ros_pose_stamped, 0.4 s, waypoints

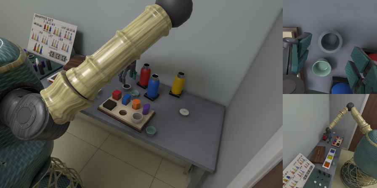R 694 -146 95, 2 1 -100, 96 -30 2, 73. Base. Camera -137 -627 765, 71 32 -63, 48 -87 10
pose: {position: {x: 0.6939, y: -0.1461, z: 0.0948}, orientation: {x: 0.805, y: 0.594, z: 0.010, w: 0.003}}
gripper: {position: 0.0732}
base: {forward: 0.0000, left: 0.0000, turn_left: 0.000}

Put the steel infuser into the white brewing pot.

pose: {position: {x: 0.6954, y: -0.1441, z: 0.0430}, orientation: {x: 0.804, y: 0.594, z: 0.011, w: 0.003}}
base: {forward: 0.0002, left: 0.0000, turn_left: 0.000}
